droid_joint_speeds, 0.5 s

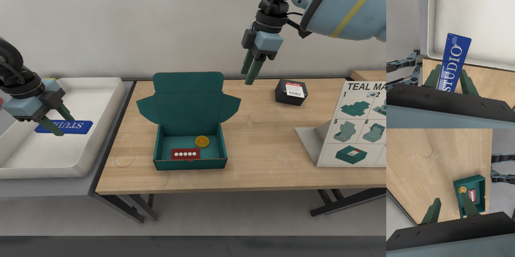R joints 132 26 -94 70 -73 94 -46, 597 -163 1076, 0 11 -99, -100 0 0, 49. L joints 129 66 -99 104 -84 92 -55, 478 384 984, 0 0 -100, 100 -4 0, 45. Torso joints 415. Base. Head 0 50. Camera 184 0 1317, 64 0 -76, 0 -100 0

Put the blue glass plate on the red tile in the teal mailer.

[0.01, 0.02, 0.00, 0.05, 0.00, 0.00, 0.03, 0.55, 0.01, 0.02, 0.00, 0.04, 0.00, 0.01, 0.01, 0.63, 0.000, -0.050, -0.017, 0.077, 0.00, 0.00]
